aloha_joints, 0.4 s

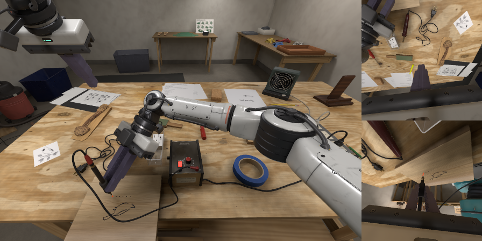R joints 83 -5 -92 58 -45 75 96, 357 198 85, -58 51 -64, -67 -74 0, 18. L joints 115 47 -87 92 -91 93 -135, 565 264 288, 43 1 -90, -2 100 0, 0. Torso joints 391. Base. Head 0 39. Camera 155 0 471, 78 0 -63, 0 -100 0
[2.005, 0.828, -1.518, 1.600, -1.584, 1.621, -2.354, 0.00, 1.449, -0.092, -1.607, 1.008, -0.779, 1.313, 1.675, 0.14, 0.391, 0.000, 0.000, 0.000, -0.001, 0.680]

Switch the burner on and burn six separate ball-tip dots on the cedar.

[2.006, 0.828, -1.517, 1.600, -1.584, 1.622, -2.354, 0.00, 1.459, -0.091, -1.606, 1.015, -0.780, 1.313, 1.685, 0.00, 0.390, 0.000, 0.000, 0.000, 0.000, 0.679]
